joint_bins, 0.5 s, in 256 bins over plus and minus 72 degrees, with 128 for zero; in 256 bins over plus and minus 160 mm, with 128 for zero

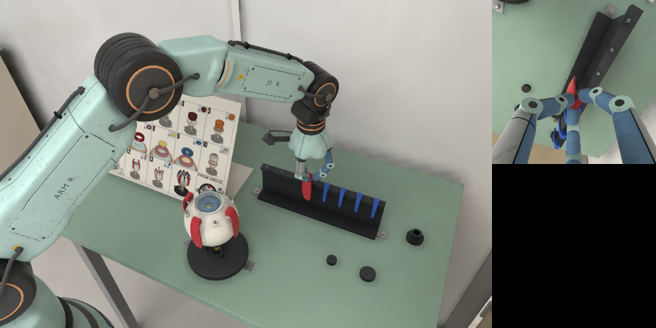R joints 30 42 71 5 59 -26, 523 -311 951, 2 -1 -100, 99 -12 2, 11, tips 0 -8 145, 15 7 146, -15 7 146. Torso joints 276. Base. Camera -121 -520 1646, 62 36 -70, 45 -89 -6

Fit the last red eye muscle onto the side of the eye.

126 111 151 128 122 219 0 128 127 129 128 128 128 129 128 129 128 128 128 128
